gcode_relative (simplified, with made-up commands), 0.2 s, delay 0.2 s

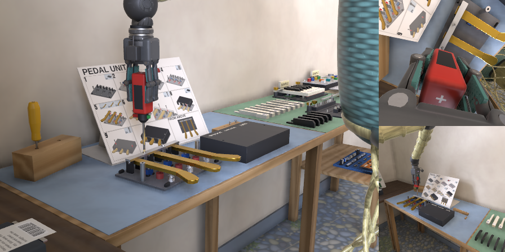R 722 16 212, 0 0 -100, -97 -25 0, 42. Camera -124 826 432, 62 -74 -26, -76 -65 0

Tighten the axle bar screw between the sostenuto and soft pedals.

G91 G1 X0.2 Y0.0 Z-0.5 A0.0 B0.0 C0.0 S31.7
